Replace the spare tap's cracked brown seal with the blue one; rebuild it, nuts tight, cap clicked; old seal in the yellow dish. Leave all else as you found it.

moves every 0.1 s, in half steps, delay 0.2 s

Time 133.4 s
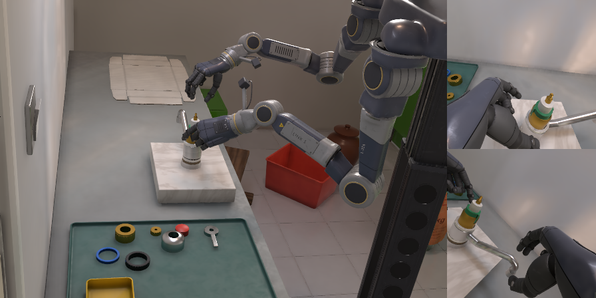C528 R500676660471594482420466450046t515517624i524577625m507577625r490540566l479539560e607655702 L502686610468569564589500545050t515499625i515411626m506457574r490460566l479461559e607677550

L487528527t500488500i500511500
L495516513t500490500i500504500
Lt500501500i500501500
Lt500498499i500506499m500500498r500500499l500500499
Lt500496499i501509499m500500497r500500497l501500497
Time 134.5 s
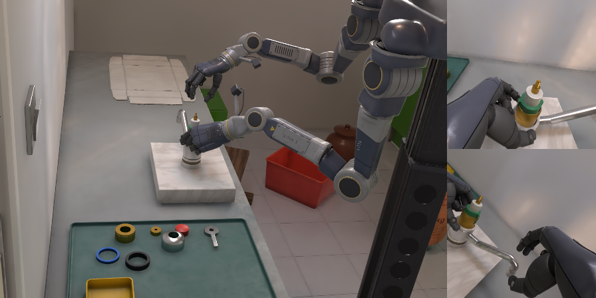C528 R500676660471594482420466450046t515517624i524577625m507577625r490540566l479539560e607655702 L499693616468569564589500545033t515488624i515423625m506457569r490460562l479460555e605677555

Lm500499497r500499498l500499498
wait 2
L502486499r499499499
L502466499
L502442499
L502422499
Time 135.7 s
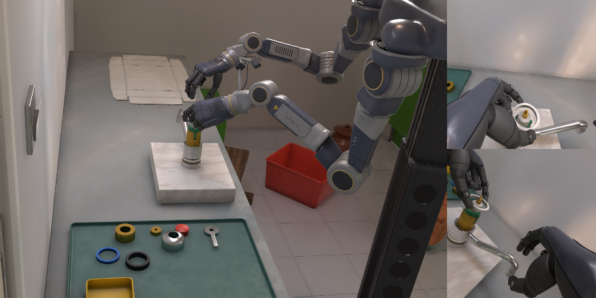C528 R500676660471594482420466450046t515517624i524577625m507577625r490540566l479539560e607655702 L499672616468569564589500545034t515488624i515423625m506456565r490458558l479459552e600675562

L483484416500490500500
L477502393500488500500
L476520382500486500500
L477536380500484500500
L476550384500484500500
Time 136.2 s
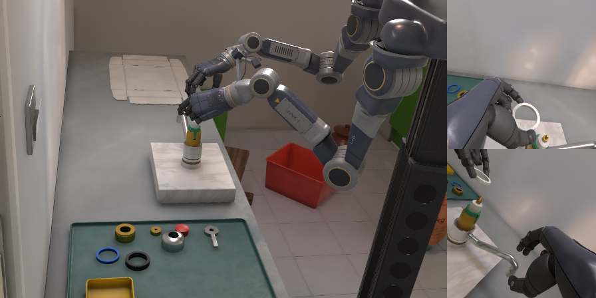C528 R500676660471594482420466450046t515517624i524577625m507577625r490540566l479539560e607655702 L495664600464570562586500551034t515488624i515423625m506456565r490458558l479459552e598675563

L478556388501484502500
L478558388501484502500
L477558386500484500500
L477558386500484500500
L476558389500484500500
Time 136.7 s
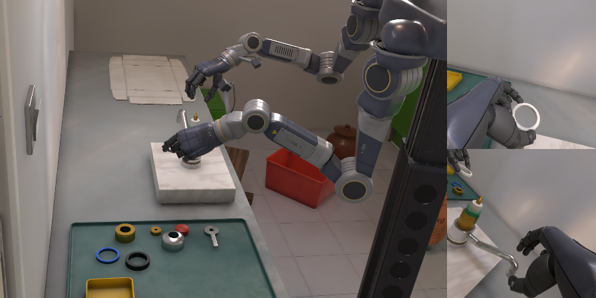C528 R500676660471594482420466450046t515517624i524577625m507577625r490540566l479539560e607655702 L488677569455569556578500563034t515488624i515423625m506456565r490458558l479459552e603677553

Rt500499500i500501500m500501500 L476558389500484500500t502492499i500508499
R511502491506496504500t500490500i500510500m500509500 L479558390498486501500
R525508477515492509500m500510500 L479558390498486501500e458494519
R548518459525488520500 L477556393500484500500
R570526439539484532500e576538458 L480554398500484500500
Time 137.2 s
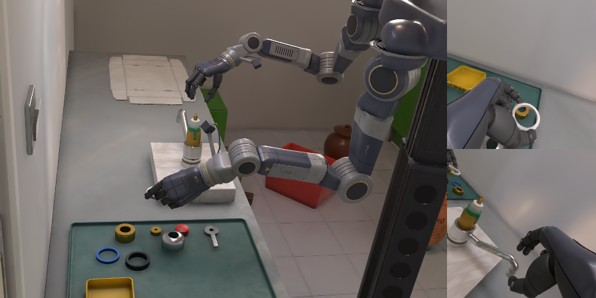C528 R501676660470594483421466449051t515514624i524580625m507580625r490540566l479539560e608655702 L481693538448570549568500573034t516488624i515423625m506456565r490458558l479459552e599677554

R576528428545482536500e586540445 L485544417500488500500t499493500
R567526425545480536500e578534442 L491530447498492501500
R557528427544480534500e561512469 L494524470498494501500
R540534423544480534500e537504480 L496530484
R522538417547480535500e522516463 L497538493
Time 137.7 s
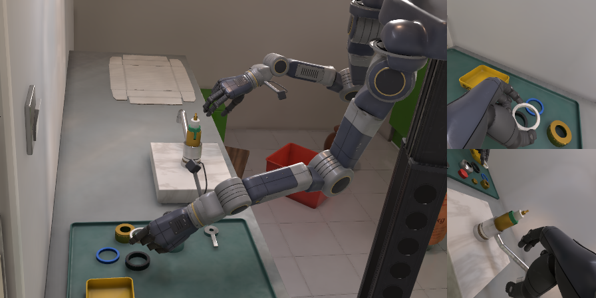C528 R517683643443581510442469425066t515507624i524587625m507587625r490540566l479539560e630665689 L476707513442570543559500581034t516488624i515423625m506456565r490458558l479459552e586674555

R507538411548478537500e505526448 L498542496
R491536404548478537500e483530449 L502538499
R481534411544480534500e469530452 L504526498t500495500i501505500
R483524433534484525500e471520462 L502512499t500499500i500501500
R490514461522490517500e482512477 L501502502t500501500i500499500
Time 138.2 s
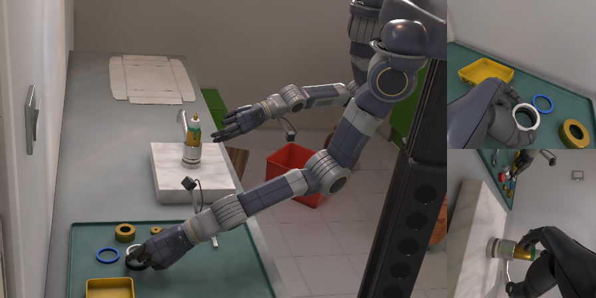C528 R518691620416549526466490407066t515507624i524587625m507587625r490540566l479539560e630671676 L475717511442570542558500581034t515488625i515423625m506456565r490458558l479459552e585674554

R498506484e490504491 Lt500502500i500498500
Lt500503500i500497500
R503500503500500500500 Lt500505500i500494500m500500501r500500501l500500501
Lt500502500i500494500m500501505r500500502l500500503
Lt500499500m500500506r501503504l500501503
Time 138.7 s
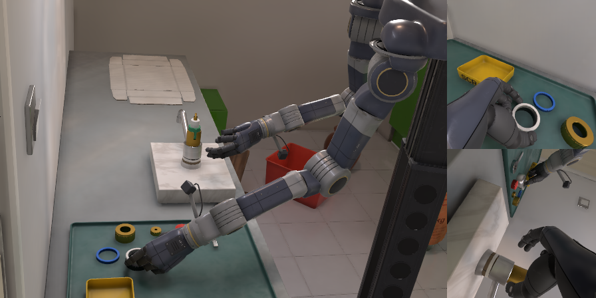C528 R515693612410536526472500404066t515507624i524587625m507587625r490540566l479539560e628673673 L475718511442570542558500581038t515491625i515421625m506456565r490458558l479459552e585674554

Lm500500506r501503504l500500503
Lt500499500m500500505r500502503l500500503
R501498502 L503498503r500500502l500500502
R502498504 Lr500499503l501501503
Lr500500502l500500501
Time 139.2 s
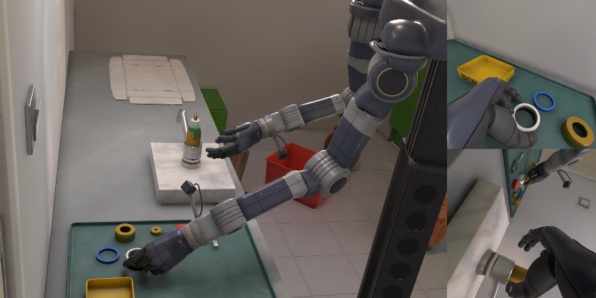C528 R515694613410536526472500404066t515507624i524587625m507587625r490540566l479539560e628672674 L475718511442570542558500581041t515492625i515415625m506456573r490461563l478460557e585674554

Lr500499501l500500501
Lr500499501l500501501
hold
R491504504
R473512509e479504496
R454518515e464506497
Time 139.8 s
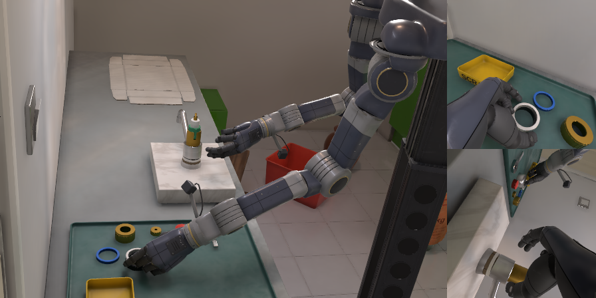C528 R515693613410536526472500404066t515507624i524587625m507587625r490540566l479539560e628672674 L475718512442570542558500581041t515492625i515415625m506456574r490460566l478461560e585674554

R440524518e456506494
R446522516
R463514511
R482506508
hold
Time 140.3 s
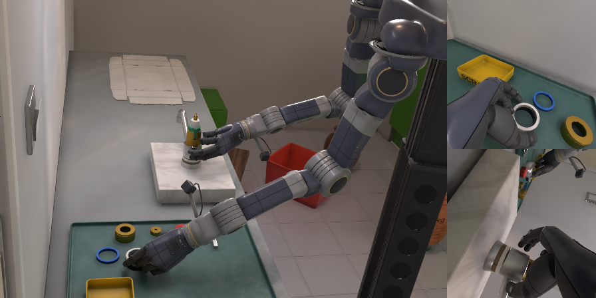C528 R502699617411536526472500404066t515507624i524587625m507587625r490540566l479539560e619674672 L475718512442570542558500581041t515492625i515415625m506456574r490460566l478461560e585674554

hold
Rt500503500i500498500m500498500
R501500502t500512500i500489500m500490500
Rt500514500i500487500m500488500
Rt500512500i500488500m500488500
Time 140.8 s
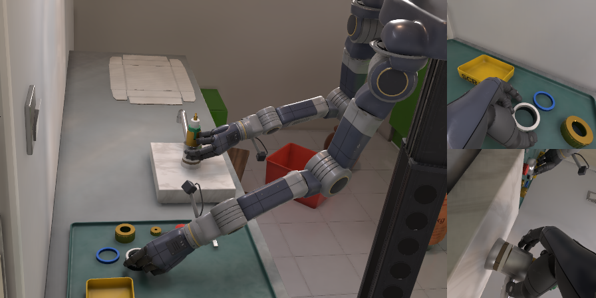C528 R500699617410536526472500404062t515508624i524585625m507586625r490540566l479539560e617674671 L475718512442570542558500581041t515492625i515415625m506456574r490460566l478461560e585674554

Rt500501500i500499500m500497500
Rt501522496i499490498m499491497r500500499l500500498
Rt503540488i498480496m499482494r500500497 L501498502
Rt505550481i497474494m499477491l501500497
Rr500500497
Rt505549480i498472493m499475491r500500497l501501497
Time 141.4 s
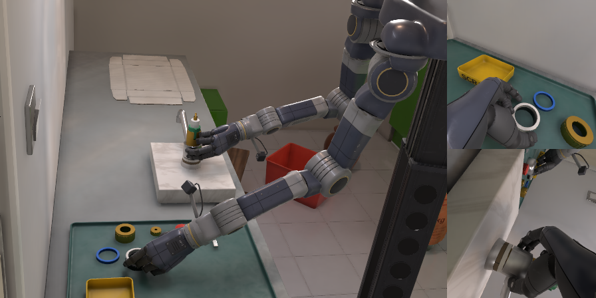C528 R500699617410536526472500404048t515515624i524579625m506578625r490540564l479539558e617674671 L475718512442570542558500581041t515492625i515415625m506456574r490460566l478461560e585674554

Rr500500497
Rr500500497l500500498
Rr500501497l500500498
hold
hold
